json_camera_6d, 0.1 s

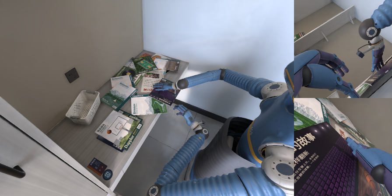R 161 -33 1276, -16 57 80, -82 -53 21, 30, tips 62 120 84, 27 159 113, 4 171 118, -18 162 113. L 233 99 1051, -59 -24 77, 27 84 47, 52, tips 15 -8 144, 23 -75 142, 6 -75 142, -11 -76 137. Camera 1643, -1 -67 -74
{"right": {"position": [0.161, -0.033, 1.276], "rotation": [-0.548, 0.626, -0.555, -0.821, -0.530, 0.213], "gripper": 0.030, "thumb": [0.062, 0.120, 0.084], "index": [0.027, 0.159, 0.113], "middle": [0.004, 0.171, 0.118], "ring": [-0.018, 0.162, 0.113]}, "left": {"position": [0.233, 0.099, 1.051], "rotation": [0.761, -0.488, 0.428, 0.274, 0.840, 0.468], "gripper": 0.052, "thumb": [0.015, -0.008, 0.144], "index": [0.023, -0.075, 0.142], "middle": [0.006, -0.075, 0.142], "ring": [-0.011, -0.076, 0.137]}}

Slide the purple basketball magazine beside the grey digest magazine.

{"right": {"position": [0.152, -0.058, 1.267], "rotation": [-0.543, 0.627, -0.559, -0.828, -0.511, 0.231], "gripper": 0.025, "thumb": [0.062, 0.120, 0.084], "index": [0.027, 0.159, 0.114], "middle": [0.005, 0.162, 0.128], "ring": [-0.018, 0.162, 0.113]}, "left": {"position": [0.233, 0.099, 1.051], "rotation": [0.761, -0.487, 0.428, 0.275, 0.840, 0.468], "gripper": 0.052, "thumb": [0.015, -0.008, 0.143], "index": [0.023, -0.075, 0.142], "middle": [0.006, -0.075, 0.142], "ring": [-0.011, -0.076, 0.137]}}
